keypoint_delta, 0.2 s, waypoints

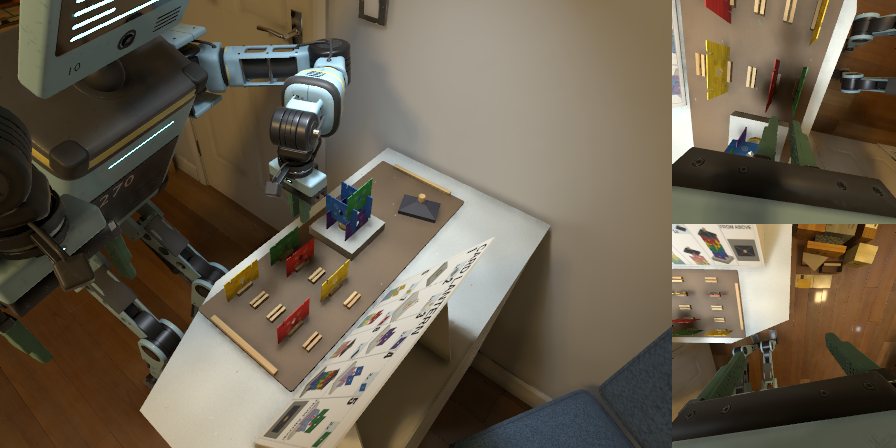R -273 415 264, 0 100 0, -43 0 -90, 110. L -61 629 637, 1 100 0, -78 0 63, 17. Base. Camera 757, 2 72 69, 100 -3 0

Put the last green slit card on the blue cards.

R500500500 L475527491497500499497500498
